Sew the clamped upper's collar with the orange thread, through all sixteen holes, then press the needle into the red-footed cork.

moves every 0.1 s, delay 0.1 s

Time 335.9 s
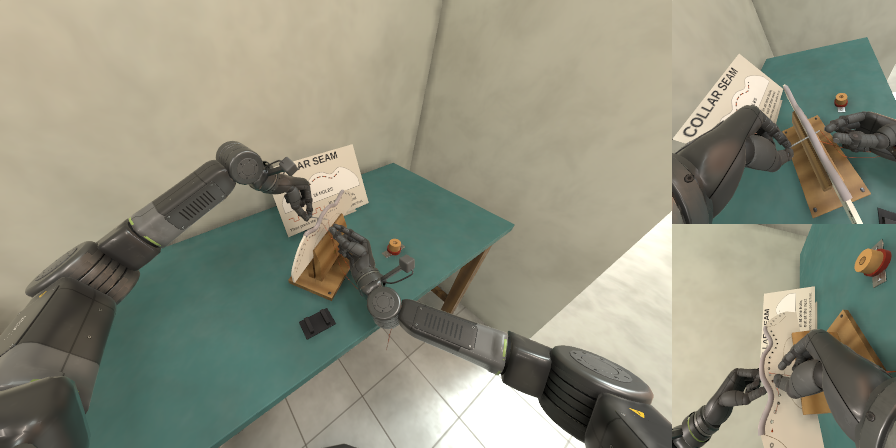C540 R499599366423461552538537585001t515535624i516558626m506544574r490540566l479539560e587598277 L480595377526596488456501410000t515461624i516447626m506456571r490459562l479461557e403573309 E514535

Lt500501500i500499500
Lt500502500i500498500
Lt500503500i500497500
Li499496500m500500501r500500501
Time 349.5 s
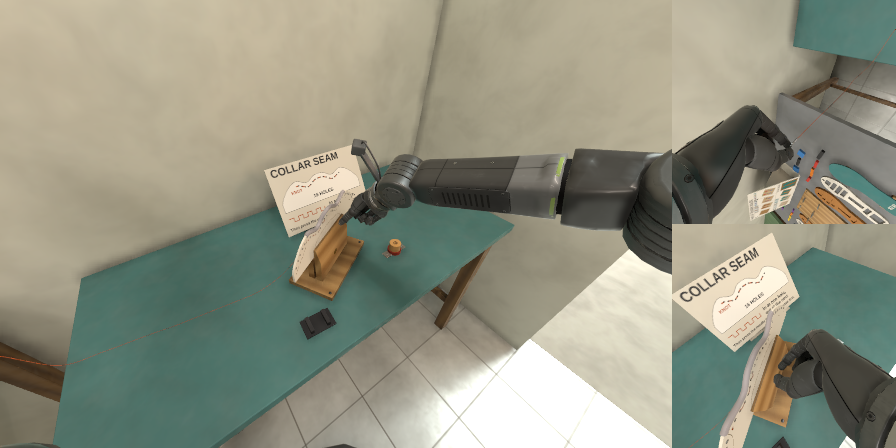C540 R505593370434575505541531586001t515535624i516558626m506544574r490540566l479539560e580528291 L317557296462571440530449420000t515461624i517447626m507456570r491460562l479461556e372523236 E514535

L547515533506495486500
L547515532506495486500
L547515531506494487500
L547516530505494487500
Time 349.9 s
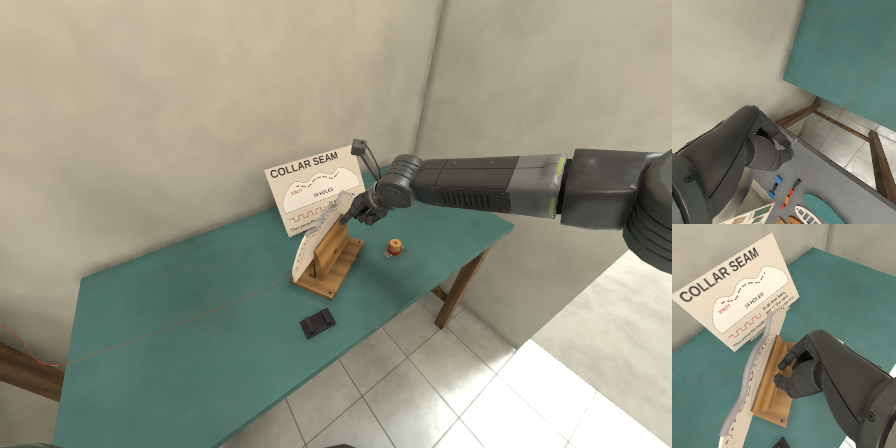C540 R505593370434575505541531586001t515535624i516558626m506544574r490540566l479539560e580528291 L336563309480581445526450417000t515461624i517447626m507456570r491460562l479461556e370527242 E514535

L547516529505494486500
L548516529505493485500
L548516529505493485500
L548517529504493485500
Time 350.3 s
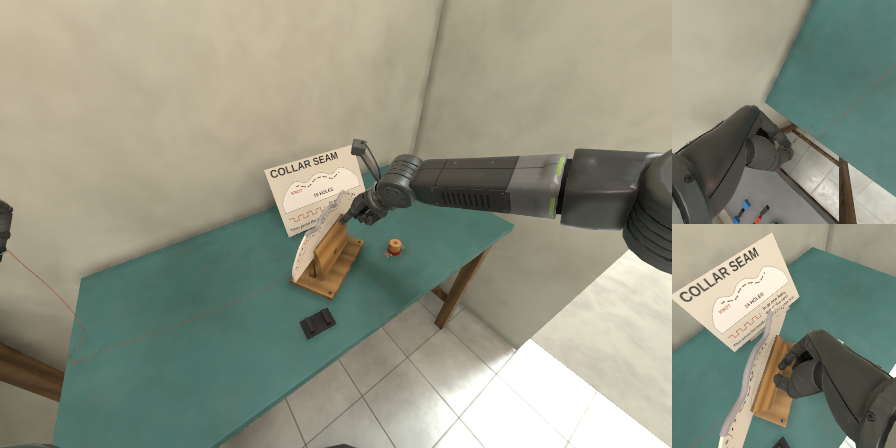C540 R505593370434575505541531586001t515535624i516558626m506544574r490540566l479539560e580528291 L356571322501586450524451416000t515461624i517447626m507456570r491460562l479461556e368533250 E514535

L548517528503493485500
L548516528503493484500
L549516528503493483500
L548515528502493482500
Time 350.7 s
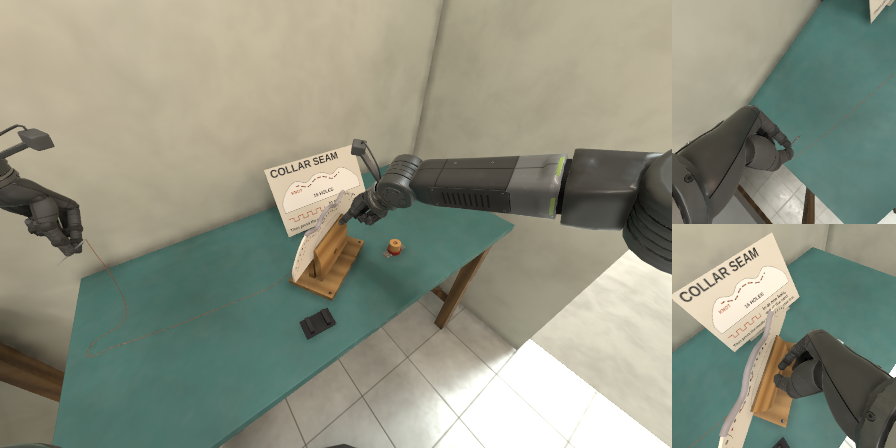C540 R505593370434575505541531586001t515535624i516558626m506544574r490540566l479539560e580528291 L376578334524586454521449416000t515461624i517447626m507456570r491460562l479461556e368541258 E514535

L549515527502493482500
L549514528501493482500
L550513527501493482500
L550512527500493481500
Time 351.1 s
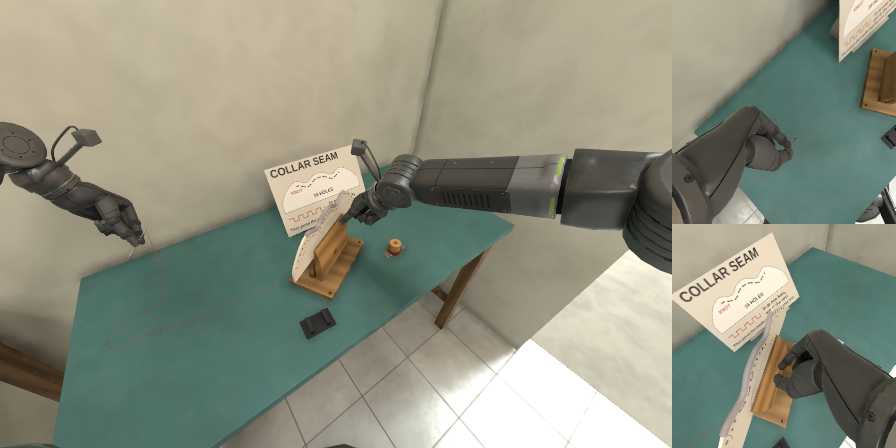C540 R505593370434575505541531586001t515535624i516558626m506544574r490540566l479539560e580528291 L396584345549577459516446417000t515461624i517447626m507456570r491460562l479461556e369550267 E514535

L550511526500494480500
L550510525499494480500
L548509524499494480500
L547507523499494480500
